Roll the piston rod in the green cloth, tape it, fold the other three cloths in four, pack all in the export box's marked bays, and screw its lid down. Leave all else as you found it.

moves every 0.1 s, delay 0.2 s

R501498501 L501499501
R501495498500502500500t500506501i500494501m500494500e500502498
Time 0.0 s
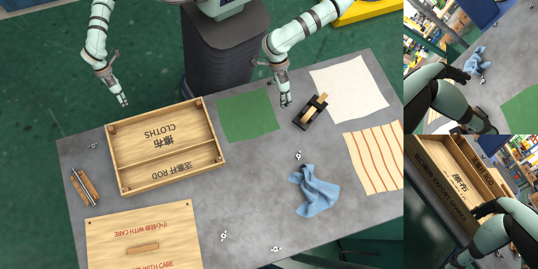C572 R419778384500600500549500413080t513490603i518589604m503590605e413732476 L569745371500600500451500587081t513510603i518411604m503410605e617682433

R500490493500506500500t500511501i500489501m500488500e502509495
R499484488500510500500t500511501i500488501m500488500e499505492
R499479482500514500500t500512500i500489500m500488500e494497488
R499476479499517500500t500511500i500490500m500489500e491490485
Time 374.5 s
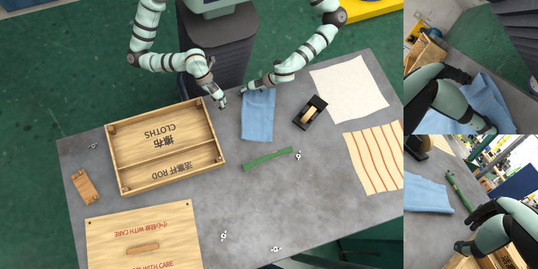C572 R518773375511598487563482424030t513518604i518561605m503560605e437767422 L557803402498600500599501513081t514508604i518412605m503410605e631742452

Lt496497501
hold
Lt497498500
Lt497498500
hold
L501501502500501504500t498499501
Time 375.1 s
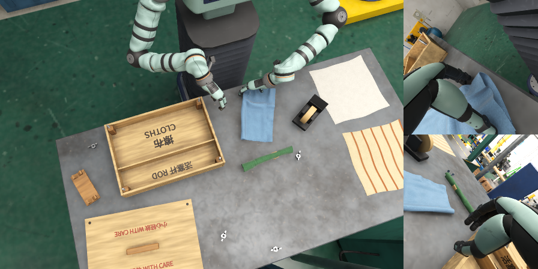C572 R518774375511598487563482424030t513518604i518561605m503560605e437767422 L557804401499600500599501513081t512509603i518412605m503410605e631742452

L501500502499502506500
L501499502499503508500t500499501
L501498503499503510500t500498500
L501498503499503509500
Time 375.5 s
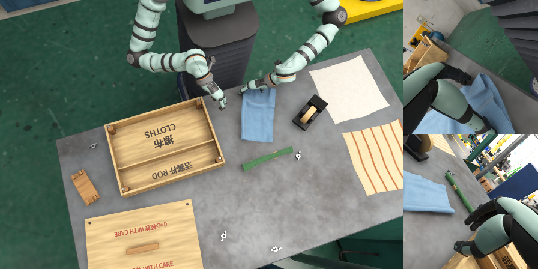C572 R518773375511598487563482424030t513518604i518561605m503560605e437767422 L557803402491600499599509510081t511510603i518412605m503410605e631743454

L501499502500502506500t501497501
Lt501498501
Lt502498501
Lt502499500
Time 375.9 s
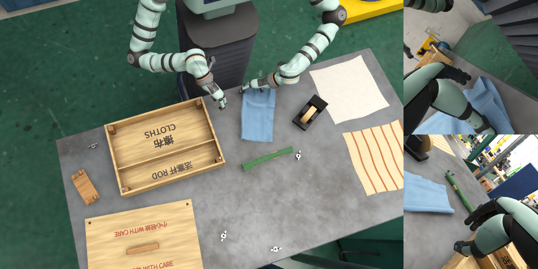C572 R518773375511598487563482424030t513518604i518561605m503560605e437767422 L557802402485599499599515507081t511510603i518412605m503410605e632744456

Lt502500500
Lt502496501i500503501m500503500
L502500502500501502500t501490502i500509501m500508500
L503500503500502502500t501487502i500512501m500512500
L503500503500503502500m500511500
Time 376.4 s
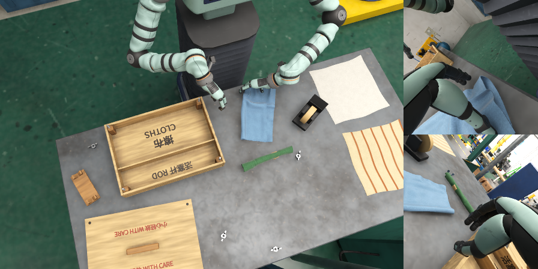C572 R518773375511598487563482424030t513518604i518561605m503560605e437767422 L557802402484599499599516507081t511510603i518413605m503412605e632744456

L503501502500503502500m500512500
L502501502500503502500t501492501i500505499m500505500
L502502502500503503500t501492499i500502499m500505500
L502502502500503503500t501490500i500503500
